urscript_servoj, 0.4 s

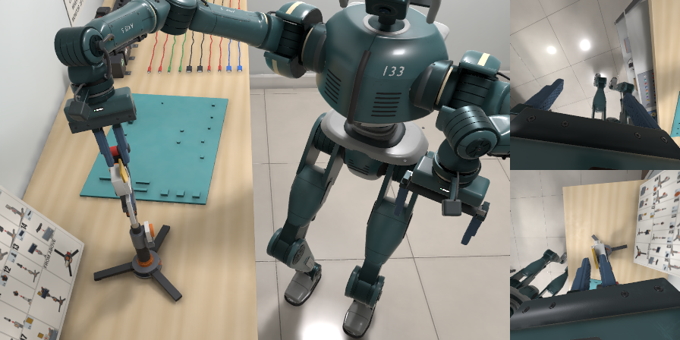R joints 122 34 -113 50 -55 92 -30, 596 -283 410, 13 25 -96, 72 -69 -8, 18. L joints 129 57 -107 112 -65 98 -127, 387 253 353, 0 0 -100, 0 -100 0, 110. Torso joints 375. Base. Camera 1003 269 1025, -59 -37 -71, -53 85 0
servoj([2.1242, 0.5888, -1.9773, 0.8766, -0.9591, 1.6087, -0.5277]) # right
rq_move(214) # right
servoj([2.2541, 0.9998, -1.8612, 1.9541, -1.1287, 1.7100, -2.2088]) # left
rq_move(0) # left
set_torso([0.375])
set_base([0.000, 0.000, 0.0000])

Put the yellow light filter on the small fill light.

servoj([2.1172, 0.5000, -1.9606, 0.6953, -0.9406, 1.7122, -0.5813]) # right
